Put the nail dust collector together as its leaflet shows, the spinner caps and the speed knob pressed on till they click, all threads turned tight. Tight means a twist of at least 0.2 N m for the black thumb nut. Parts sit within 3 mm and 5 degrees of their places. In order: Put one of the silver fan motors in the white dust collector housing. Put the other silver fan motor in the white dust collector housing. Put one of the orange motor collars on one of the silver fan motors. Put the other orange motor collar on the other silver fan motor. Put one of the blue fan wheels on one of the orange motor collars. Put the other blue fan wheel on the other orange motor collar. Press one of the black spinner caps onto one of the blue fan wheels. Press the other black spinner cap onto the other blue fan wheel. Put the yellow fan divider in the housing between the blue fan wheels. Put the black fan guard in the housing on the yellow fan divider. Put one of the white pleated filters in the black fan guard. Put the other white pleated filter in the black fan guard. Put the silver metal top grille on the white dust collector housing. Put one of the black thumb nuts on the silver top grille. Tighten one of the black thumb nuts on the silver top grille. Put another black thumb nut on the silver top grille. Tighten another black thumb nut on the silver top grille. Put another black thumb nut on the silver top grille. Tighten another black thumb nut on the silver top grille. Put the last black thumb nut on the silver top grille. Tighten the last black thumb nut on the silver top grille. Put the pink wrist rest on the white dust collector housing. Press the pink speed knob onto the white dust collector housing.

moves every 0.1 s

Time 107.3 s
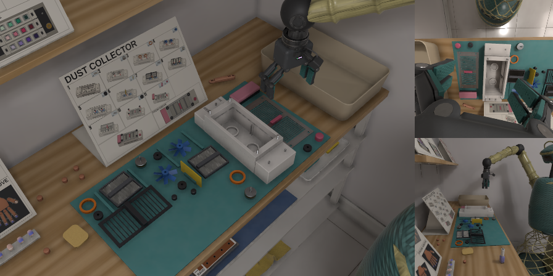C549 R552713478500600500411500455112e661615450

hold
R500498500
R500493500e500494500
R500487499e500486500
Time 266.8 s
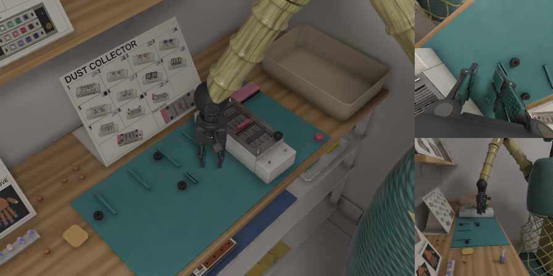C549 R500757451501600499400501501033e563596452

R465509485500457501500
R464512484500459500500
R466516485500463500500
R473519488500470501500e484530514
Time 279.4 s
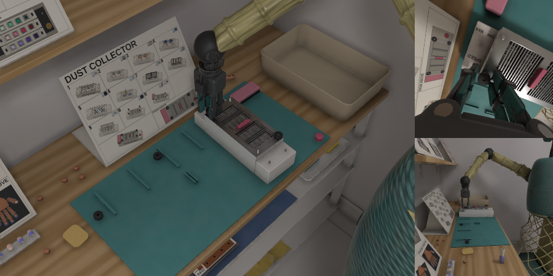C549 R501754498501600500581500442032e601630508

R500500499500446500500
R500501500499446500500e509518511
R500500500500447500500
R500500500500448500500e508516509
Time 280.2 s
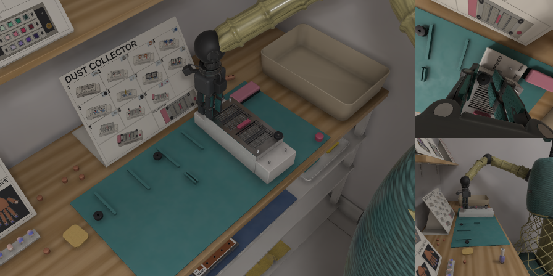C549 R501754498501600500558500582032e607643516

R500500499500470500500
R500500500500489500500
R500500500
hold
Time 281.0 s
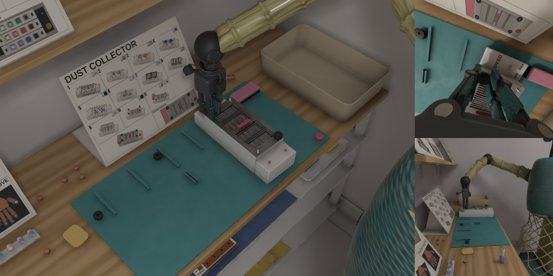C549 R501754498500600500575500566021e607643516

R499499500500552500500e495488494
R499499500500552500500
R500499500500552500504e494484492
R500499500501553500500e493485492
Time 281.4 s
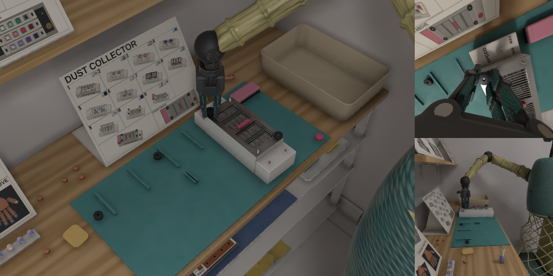C549 R501754498500600499600500494021e605637513

R499499499501553500500
R499499499500554500500e482469479
R499499500500554500500
R499499499501554499500
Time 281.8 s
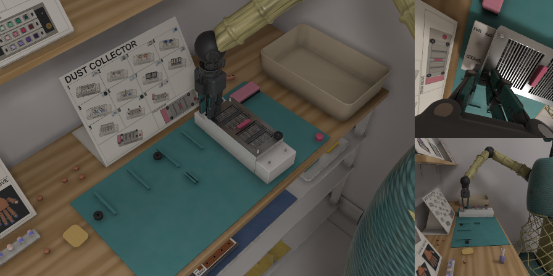C549 R501754498500600499565499424021e599626506

R500499500501555499500
R500499500500556500500e484478479
R500499499500557500500
R500499499500559499500e480478475
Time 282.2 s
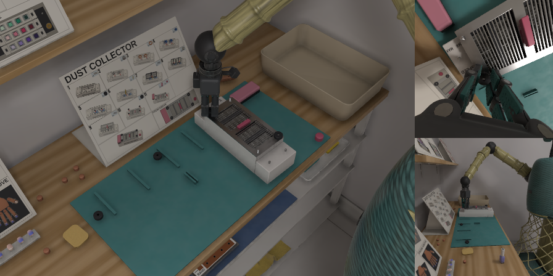C549 R501754498500600499485499401021e592617497

R499499499500560499500
R499499499501560499500e477480470
R499499499501559499500
R500499499500559500500
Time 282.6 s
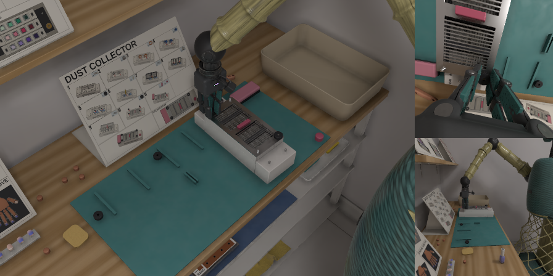C549 R501754498500600499414500450021e582609485

R500499499500559500500
R499499499501560499500e473486465
R499499499501560499500
R499499499500559499500
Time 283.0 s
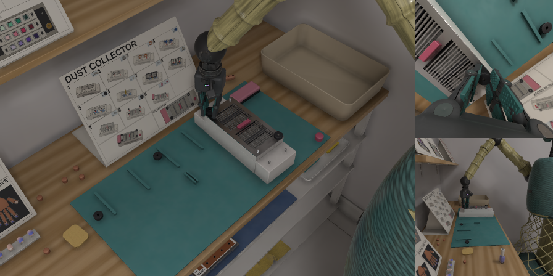C549 R501754498500600499407500537021e572603470

R499499499500559499500
R499499499500559499500e475496464
R499499499501560499500
R499499499501560499500e475500463
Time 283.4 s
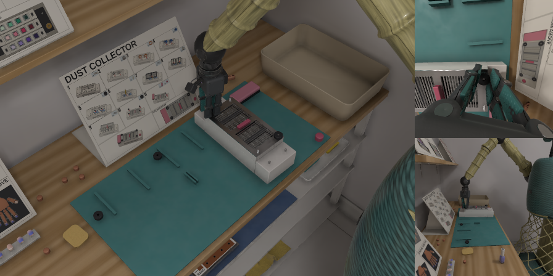C549 R501755498500600499471501596021e561601455

R499499499501559500500
R499499499501559500500
R499499499501544500500
R499499499501520500500
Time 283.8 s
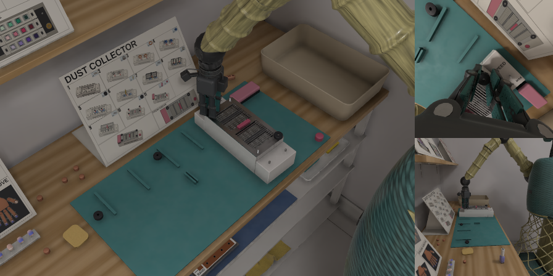C549 R501755498500600500541500591021e551603442

hold
hold
R499499499500474500510
R499499499500449500500e522494531
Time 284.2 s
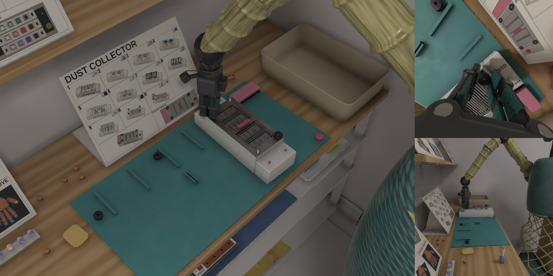C549 R501754498500600500519500598031e552602442

R500499500500440500500
R501500501500440500500e526497537
R500500499500440500500
R500500499500440500500
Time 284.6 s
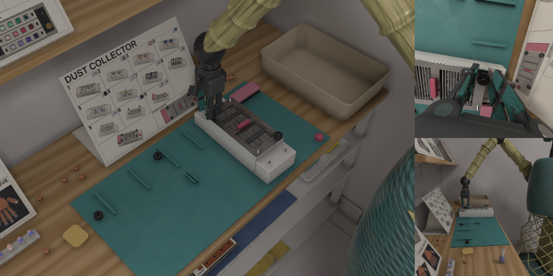C549 R501754498500600500435500576031e563601458

R501500500500440500500e526504537
R500500500500441500500
R500500500499441500500
R500500500500441500500e526512536
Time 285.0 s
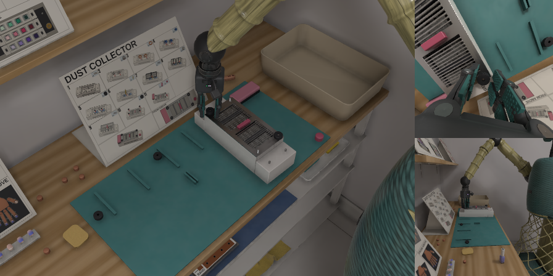C549 R501754498500600499400500496031e573603473

R500500500500441500500
R500500500500441500500
R500499500500441500500e525518533
R500500499500440500500
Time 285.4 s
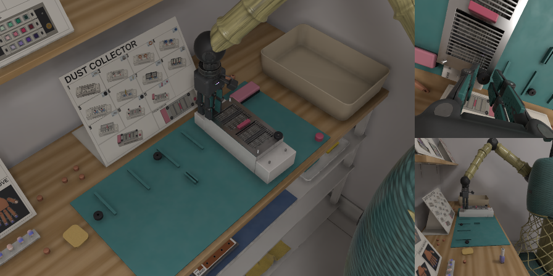C549 R501754498500600500441500419031e584610487

R500500500500440500500
R500500500500441500500e521523528
R500500499500442500500
R501501499500443500500e518523524
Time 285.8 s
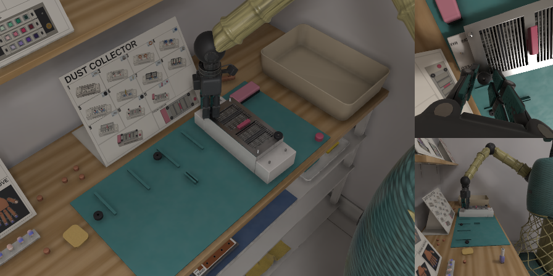C549 R501754498500600500525500403031e593619499

R500500500500445500500
R500500500500445500500e514521518
R500500499500446500500
R500500499500446500500e512520514
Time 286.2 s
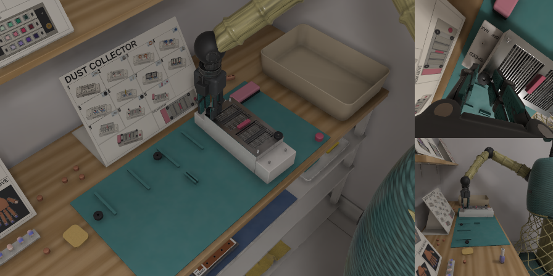C549 R501754498500600500588500452031e600628507

R500500500500446500500
R500500500500446500500e510519512
R500500500500446500500
R500500499500447500500e508517510
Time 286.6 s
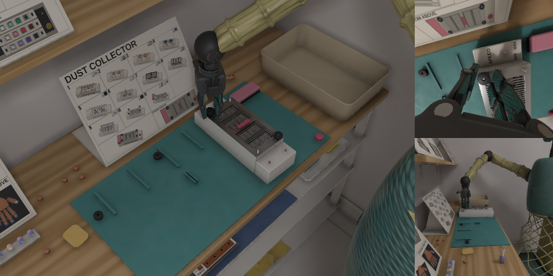C549 R501754498500600500595500532031e604635512

R500500499500448500500
R500501500500448500500e506515508
R500500500500449500500
R500500500500464500500e504511505
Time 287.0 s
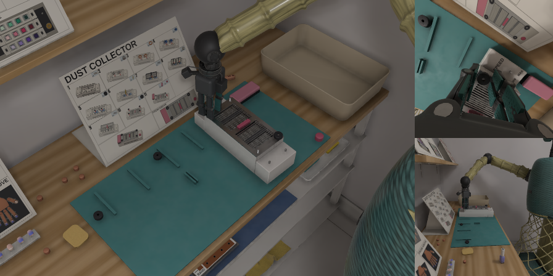C549 R501754498500600500548500588031e607641516

R500500499500485500500
hold
hold
R500499500500522500484
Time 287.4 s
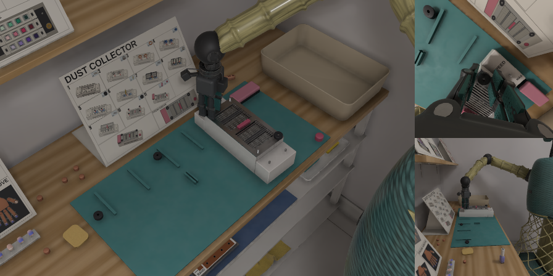C549 R501754498500600500546500589031e607643516

R500500500500543500500e495490495
R499499499500552500500
R499500499500552500500
R499500499500552500500e493486492
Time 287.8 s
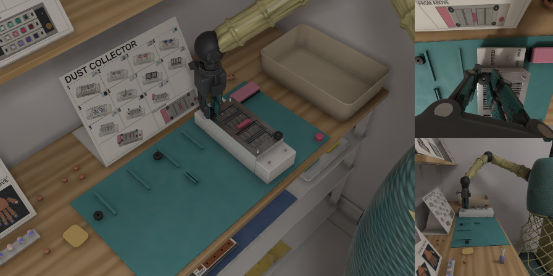C549 R501754498500600500595500533022e605637513

R499500499500553500492
R500500499500554500500e483471480
R500500499500555500500
R499500499500554499500
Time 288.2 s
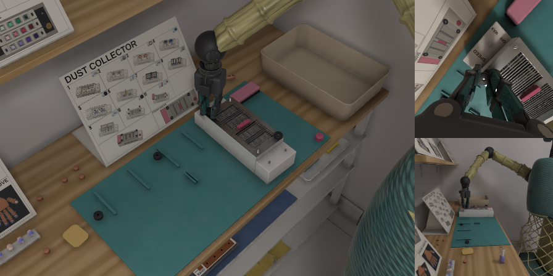C549 R501754498500600499593500463022e599627507

R499500499500555499500
R499500499500557500500e482477479
R499500499501558500500
R499499499501559499500e480478475
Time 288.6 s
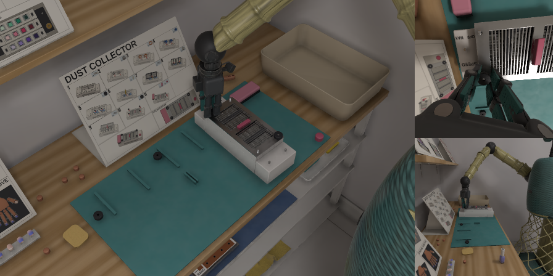C549 R501754498500600499534499406022e592617497

R499499499500559499500
R499499499500559500500
R499499499500560500500
R499499499501560499500e475482467
